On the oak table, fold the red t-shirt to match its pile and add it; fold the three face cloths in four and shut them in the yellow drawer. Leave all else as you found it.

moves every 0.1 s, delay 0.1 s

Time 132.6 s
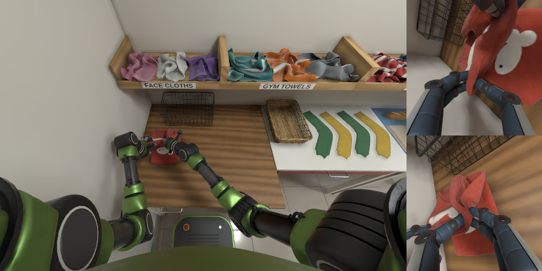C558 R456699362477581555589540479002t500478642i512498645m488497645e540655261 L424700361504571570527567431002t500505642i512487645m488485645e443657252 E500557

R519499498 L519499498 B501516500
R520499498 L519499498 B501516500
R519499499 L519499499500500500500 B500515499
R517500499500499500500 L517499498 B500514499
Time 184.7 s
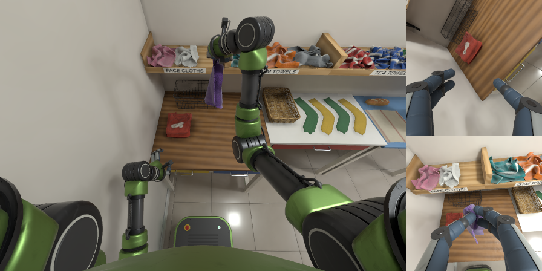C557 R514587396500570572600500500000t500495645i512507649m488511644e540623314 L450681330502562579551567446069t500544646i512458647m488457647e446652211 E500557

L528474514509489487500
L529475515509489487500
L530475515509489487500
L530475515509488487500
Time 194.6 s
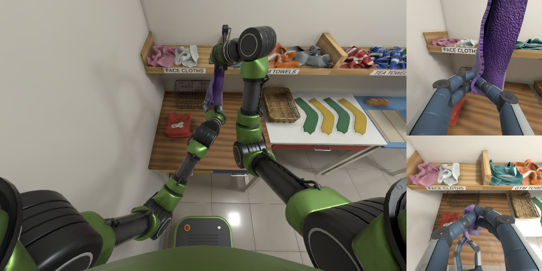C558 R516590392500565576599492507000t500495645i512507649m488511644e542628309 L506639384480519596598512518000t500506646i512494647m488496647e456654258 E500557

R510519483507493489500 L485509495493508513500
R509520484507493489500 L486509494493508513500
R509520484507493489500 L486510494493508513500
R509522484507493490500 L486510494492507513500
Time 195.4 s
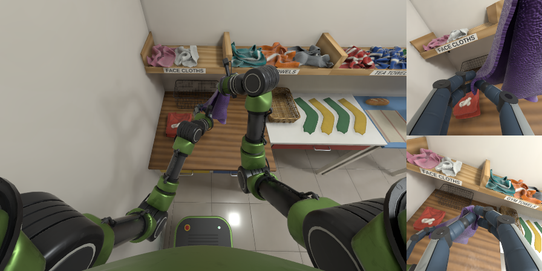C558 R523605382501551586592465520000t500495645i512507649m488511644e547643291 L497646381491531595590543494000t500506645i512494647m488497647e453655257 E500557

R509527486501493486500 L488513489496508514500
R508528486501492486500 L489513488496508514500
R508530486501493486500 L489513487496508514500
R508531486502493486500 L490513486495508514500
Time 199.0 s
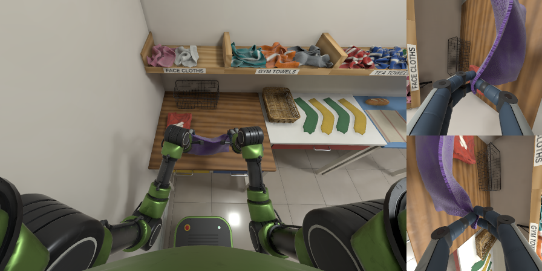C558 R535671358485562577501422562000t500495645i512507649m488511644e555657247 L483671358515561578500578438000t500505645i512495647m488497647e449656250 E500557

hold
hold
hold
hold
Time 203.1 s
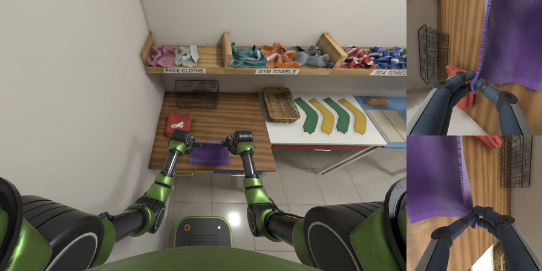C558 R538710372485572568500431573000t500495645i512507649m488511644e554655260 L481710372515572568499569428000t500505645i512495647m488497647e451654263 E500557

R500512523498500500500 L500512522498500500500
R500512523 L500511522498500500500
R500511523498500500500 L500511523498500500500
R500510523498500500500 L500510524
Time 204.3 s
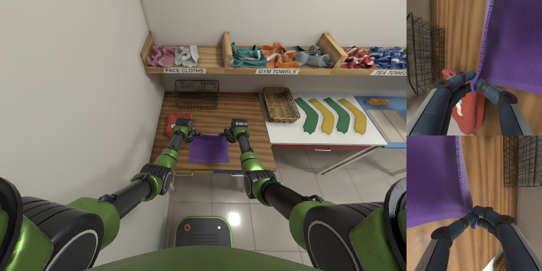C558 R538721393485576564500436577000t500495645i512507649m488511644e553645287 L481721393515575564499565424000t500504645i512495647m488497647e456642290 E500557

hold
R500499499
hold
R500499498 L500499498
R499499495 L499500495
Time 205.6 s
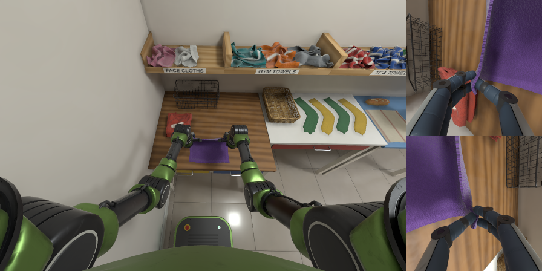C558 R537722384485574565501434575000t500495645i512507649m488511644e553650276 L480722384515574565499566425000t500504645i512495647m488497647e454648278 E500557

R498507478502500500500 L498507477502500500500
R498508478 L498508477
R498509478 L498509477
R498510479501500500500 L498510478501501500500
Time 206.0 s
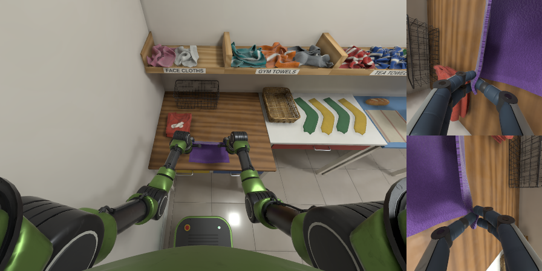C558 R537724376485573566501433574000t500495645i512507649m488511644e553653268 L479725376515573566499567426000t500505645i512495647m488497647e452652270 E500557

R498510479 L499510479
R499511479501500500500 L499511479501500500500
R499512479 L499511479
R499512480 L499513479
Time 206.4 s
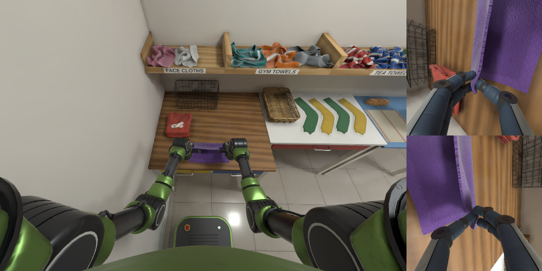C558 R536728369485573567501432574000t500495645i512507649m488511644e554655261 L479728369515573567499568427000t500505645i512495647m488497647e451654263 E500557

R499513480 L499513480
R499514481 L499514481
R500515482 L499515481
R500515483 L499516482
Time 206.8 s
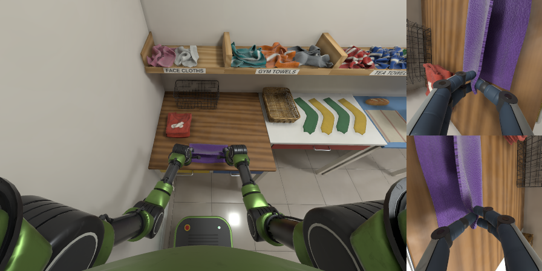C558 R536733363485572567501432573000t500495645i512507649m488511644e554656256 L479733362515572567499568427000t500505645i512495647m488497647e450655257 E500557

R500516485 L500516484
R499516487 L500516486
R499515489 L500514488
R500512491 L499512491
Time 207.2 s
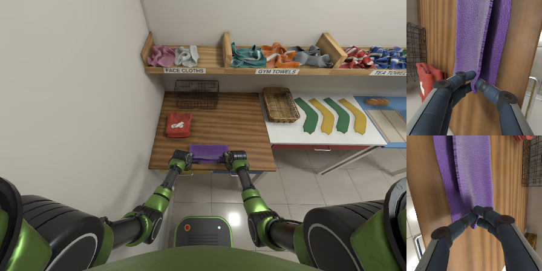C558 R536739358485572567501432573000t500495645i512507649m488511644e555656252 L479739357515572567499568427000t500505645i512495647m488497647e449656254 E500557

R500509493 L499508494
L499505496
hold
hold
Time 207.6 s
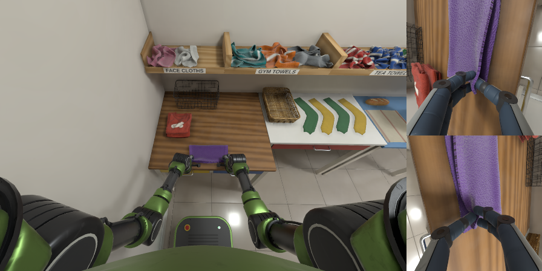C558 R536742355485572567501432573000t500495645i512507649m488511644e555656251 L478743354515572567499568427000t500505645i512495647m488497647e449656253 E500557

L500499499
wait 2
Lm500524486
R500498499t500509495i500488494m500498500 L500498499t500478486i500519490m500518490
R500497499t500497498i500500496m500503501 L500497499t500496495i500503496m500502496
R500497499t500487500i500510498m500507503 L500497499t500512500i500489499m500487499
R500497500t500485500i500512498m500508502 L500497499t500516501i500486500m500484500
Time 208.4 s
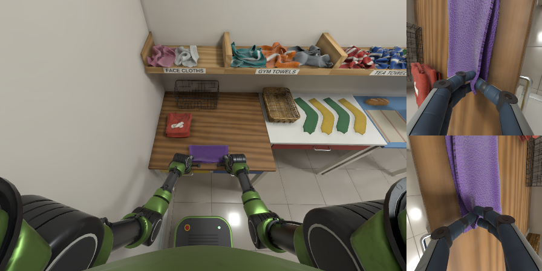C558 R536742355485572567501432573000t500495645i512507648m488511644e555656251 L479742354515572567499568427000t500505644i512495646m488497646e449656253 E500557

R500497500t500485502i500513500m500507502 L500497499t500517502i500485501m500483501
R500497500t500493501i500506500m500504501 L500497499t500509501i500491501m500491501
R500497499t500498500m500501500 Lt500502500i500497500m500497500
R500498498t500501500 L500498499t500499500m500501500
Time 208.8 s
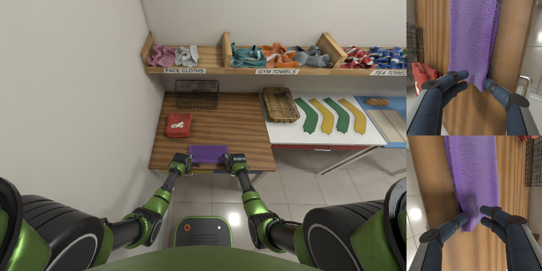C558 R536741355485572567501432573023t500479646i512520647m488519647e555656251 L479742354515573567499568427024t500521645i512480646m488480646e449656253 E500557

R500498496 L500497497i500501500
R500498494 L500497495
R499497492 L500497492
R499497490 L499498490
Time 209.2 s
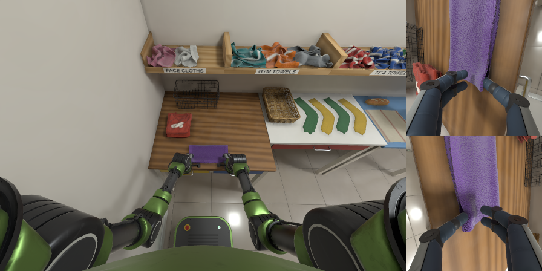C558 R536741354485572567501432573022t500480646i512520647m488519646e555656250 L479741353515573567499568427023t500521645i512480646m488481646e448656252 E500557

R499497487 L499497487
R500495483 L500495484
R500493482 L500493482
R500494486 L500494486
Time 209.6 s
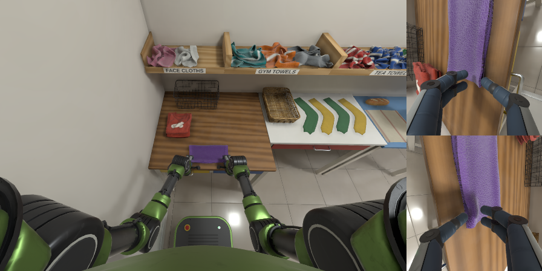C558 R536740350485572567501432573022t500480646i512520647m488519646e555657246 L478740350515572567499568427023t500521645i512481646m488481646e447657248 E500557

hold
hold
hold
hold
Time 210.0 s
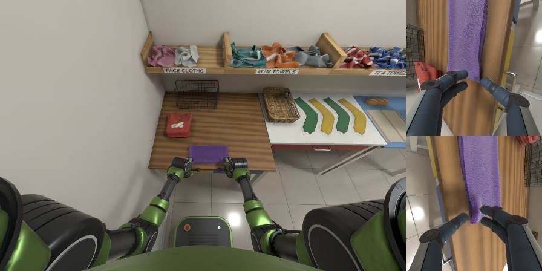C557 R536738347485572567501432573022t500480646i512520647m488519646e556657243 L479739347515572567499568427023t500521645i512481646m488481646e446657245 E500557

hold
R503494499t500491500i500508500m500509500 L497498494502500500500t500505500i500495500m500495500
R506488499501500500500t500489500i500510500m500511500 L494497489503500501500
R510480500502500500500 L490495483505499501500t500504500i500496500
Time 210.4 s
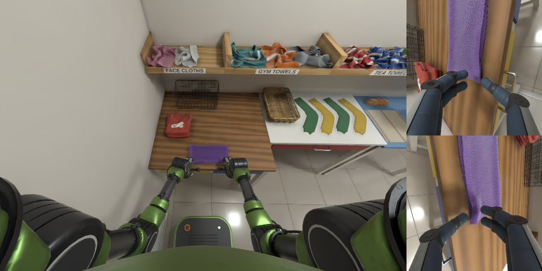C558 R536738347485573567501432573024t500479646i512520647m488520646e556657242 L478739346515572568499568427024t500521645i512480646m488480646e446657243 E500557

R512474501503500500500 L488494480507498501500
R516468502503500499500 L485494476508498502500
R517465503503500499500i500501500 L485494474509498502500
R519463505503500499500 L485496475510498502500
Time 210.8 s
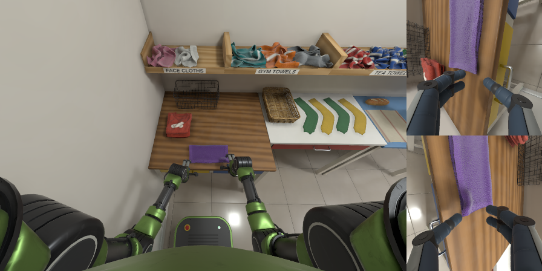C558 R540730348485571569501430572043t500469646i512529647m488529647e556657239 L474737340513567573499573432032t500525645i512476647m488476646e443656234 E500557

R519464506503501500500 L486498476510497501500
R519464508504501499500 L487500477510497502500
R519464510504501499500 L488500478509497502500
R519464511504501499500 L489500479509497502500
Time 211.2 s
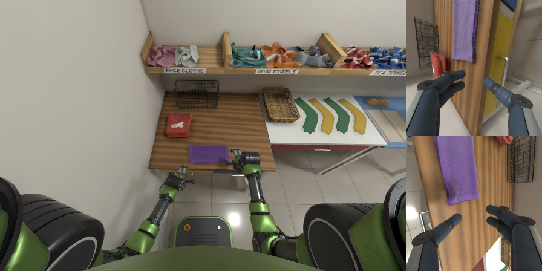C558 R547717351486568572501428569044t500469646i512530647m488530647e556657237 L469736332509559580499581441032t500525645i512476647m488476646e439655223 E500557

R519465513504502499500 L489500480509497501500
R518465515503502498500 L490500481510497501500
R518466516503502498500 L491501482509497501500
R517468517503501499500 L492501484509497502500
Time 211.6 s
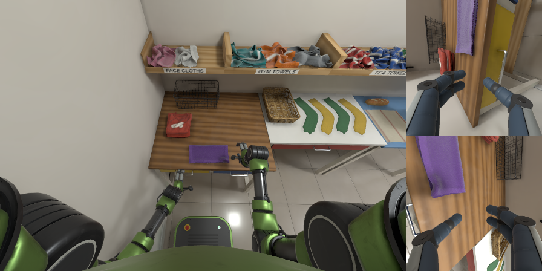C558 R554705355488565575501425566044t500469646i512530647m488530647e556657239 L465736325505550587500587450032t500525645i512476647m488476646e435652215 E500557

R516472516503501499500 L494501487508498502500
R513477514 L496500490506498501500
R510482511502501499500 L498500493505499500500
R506490506
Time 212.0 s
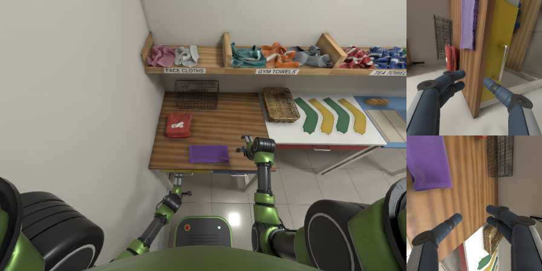C557 R559695362490563577501423563044t500469646i512530647m488530647e554657245 L462736322502541591499591459032t500525645i512476647m488476646e428651214 E500557

hold
hold
R500499499
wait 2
R500503499e500504499 L500503499e500504500
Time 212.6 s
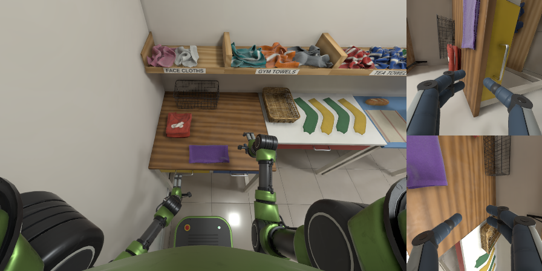C558 R561692363490562578500422562044t500469646i512530647m488530647e556657246 L463736320501539592499592461032t500525645i512476647m488476646e430650211 E500557

R500510499e500510499 L500509499e500510500
R500518499e500518499 L500518499e500518500
R500525499e500523499 L500525499e501524501
R500530499e500526499 L500530499e501527503
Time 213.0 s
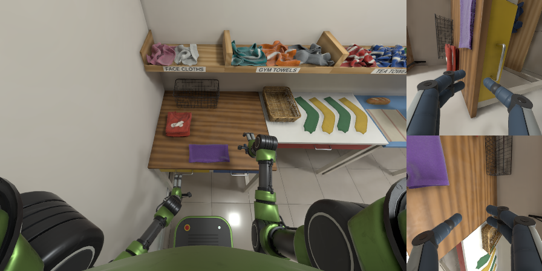C558 R562696360491562578501422562044t500469646i512530647m488530647e556660243 L464740317501539592499592461032t500525645i512476647m488476646e429653209 E500557

R500530499e500526499 L500530500e501527502
R500527499e500526499 L500527500e501526501
R500524499e500525500 L500525499e500526500
R500524499e500525500 L500524499e500525500
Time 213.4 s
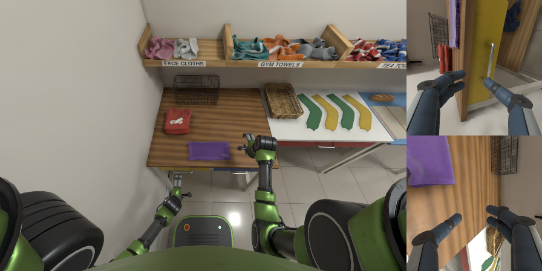C557 R558691364491562578501422562044t500469646i512530647m488530647e552653247 L460735322502539592499592461032t500525645i512476647m488476646e425647215 E500557

R500523499e500525500 L500524499e500525500
R500524499e500525500 L500524499e500525500
R500524499e500525500 L500524499e500525500
R500524499e500525500 L500524499e500525500
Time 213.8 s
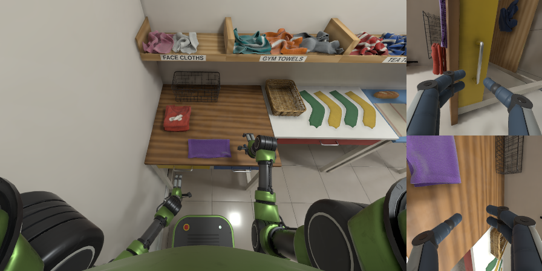C557 R563695364491562578501422562044t500469646i512530647m488530647e558657247 L465739321501539592499592461032t500525645i512476647m488476646e431651214 E500557

R500523499e500525500 L500523499e500525499
R500519499e500525501 L500520499e499524498
R500513499e500520501 L500513499e498519497
hold
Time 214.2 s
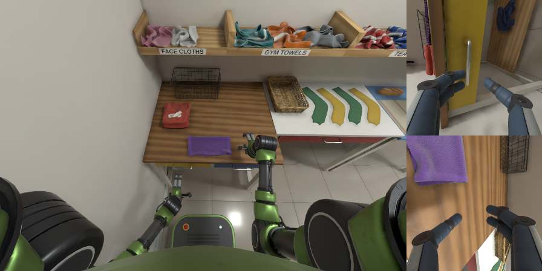C557 R559694364491562578501422562044t500469646i512530647m488530647e553657246 L461738321502539592499592461032t500525645i512476647m488476646e426650214 E500557

hold
hold
L500501503
L500502507
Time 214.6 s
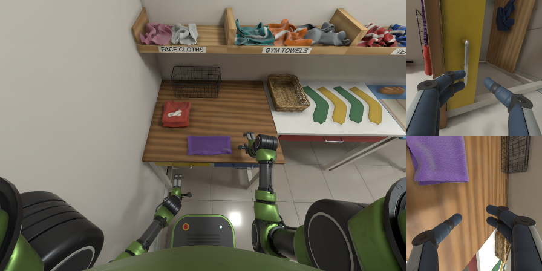C558 R563692362492562578502422562044t500469646i512530647m488530647e555657245 L464736321503539592499592461032t500525645i512476647m488476646e428651213 E500557

L501502512
L502503515
L502502519
L502502520
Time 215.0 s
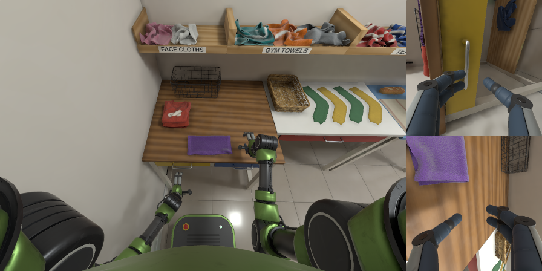C558 R563692362492562578502422562044t500469646i512530647m488530647e555657245 L464737325503539592499592461032t500525645i512476647m488476646e430652215 E500557

L501501522
L501501522
L501500521
L501500518
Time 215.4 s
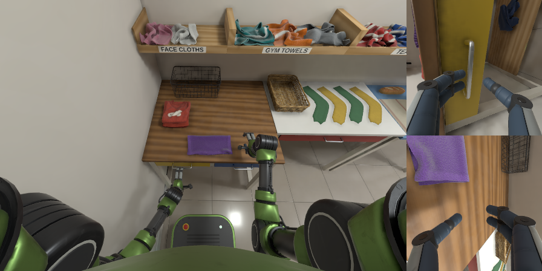C558 R563693362492562578502422562044t500469646i512530647m488530647e555657245 L465738333503539592499592461032t500525645i512476647m488476646e435654220 E500557

L500499515
L500500511
R499499499
hold
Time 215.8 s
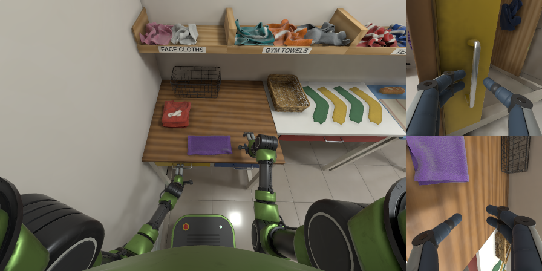C558 R563693362492562578502422562044t500469646i512530647m488530647e555657245 L465738338503539592499592461032t500525645i512476647m488476646e437655224 E500557

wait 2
Lt500496500i500504500m500504500
Lt500495500i500505500
Lt500495500m500505500
Lt500495500i500505500m500505500
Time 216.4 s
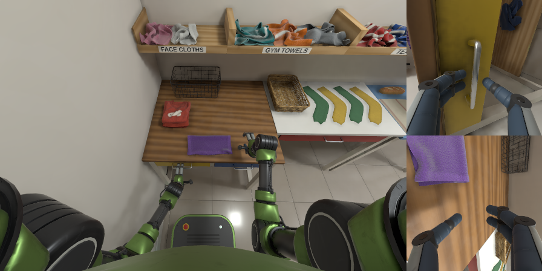C558 R563692362492562578502422562044t500469646i512530647m488530647e555657245 L465738338503539592499592461027t500522645i512479647m488478646e438655225 E500557

Lt500495500i500505500m500505500
Lt500495500i500505500m500505500
Lt500495500i500505500m500505500
Lt500495500i500505500m500505500
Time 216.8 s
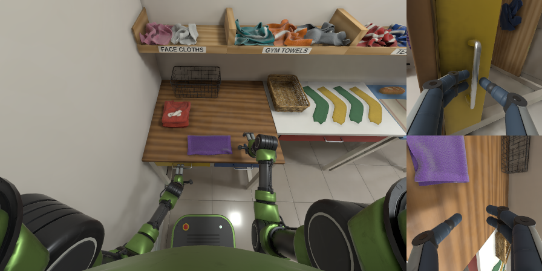C558 R563692362492562578502422562044t500469646i512530647m488530647e555657245 L465738338503539592499592461016t500517645i512484647m488483646e438655225 E500557

Lt500495500i500505500m500505500
Lt500495500i500505500m500505500
Lt500495500i500505500m500505500
L500499500t500499500i500505500m500505500
